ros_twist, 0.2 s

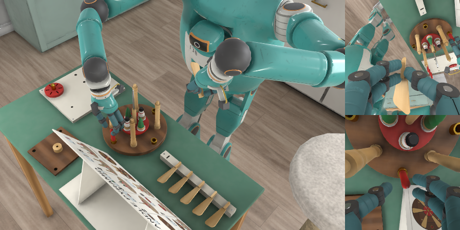R 546 -83 85, -1 10 -99, -6 99 10, 29, tips 0 -24 146, 12 22 147, -12 22 147. L 432 174 337, -29 -41 -86, 81 -59 0, 1, tips 0 10 145, 12 -8 146, -12 -8 146. Base. Camera 1012 501 976, -54 -39 -75, -62 78 4

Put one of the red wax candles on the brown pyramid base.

right_twist: {linear: {x: -0.001, y: -0.008, z: 0.128}, angular: {x: 0.00, y: 0.00, z: 0.00}}
right_gripper: {position: 0.029}
right_thumb: {thumb_x: 0.000, thumb_y: 0.000, thumb_z: 0.000}
right_index: {index_x: 0.000, index_y: 0.000, index_z: 0.000}
right_middle: {middle_x: 0.000, middle_y: 0.000, middle_z: 0.000}
left_twist: {linear: {x: 0.000, y: 0.000, z: 0.000}, angular: {x: 0.00, y: 0.00, z: 0.00}}
left_gripper: {position: 0.000}
left_thumb: {thumb_x: 0.000, thumb_y: 0.000, thumb_z: 0.000}
left_index: {index_x: 0.000, index_y: 0.000, index_z: 0.000}
left_middle: {middle_x: 0.000, middle_y: 0.000, middle_z: 0.000}
cmd_vel: {linear: {x: 0.000, y: 0.000}, angular: {z: 0.00}}
